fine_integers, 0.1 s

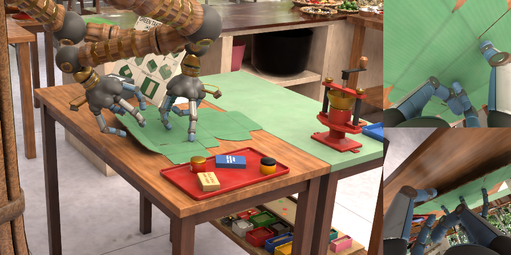R 484 55 69, 60 -26 -75, 78 2 62, 88, tips 0 -48 180, -26 0 113, 0 60 179, -60 0 179. L 665 20 16, -18 8 -98, -39 -92 0, 195, tips 0 113 178, -26 0 114, 0 -114 177, -32 0 179. Base. Camera -630 -1226 724, 69 63 -37, 69 -73 4
48369,5486,6906,18021,16776,3774,8818,0,-4821,18020,-2563,1,11313,0,5957,17872,-5960,2,17872,66546,1991,1574,-30234,6071,3024,19540,0,11259,17758,-2614,0,11356,-45,-11420,17736,-3240,0,17912,0,0,0

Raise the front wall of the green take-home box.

48056,6209,5323,16916,18068,3089,8581,0,-4521,17920,-2561,1,11388,0,6032,17897,-6031,3,17897,66081,2132,265,-30169,6165,3192,19192,0,10979,17881,-2620,0,11411,-39,-10982,17934,-3187,0,17920,1,1,3
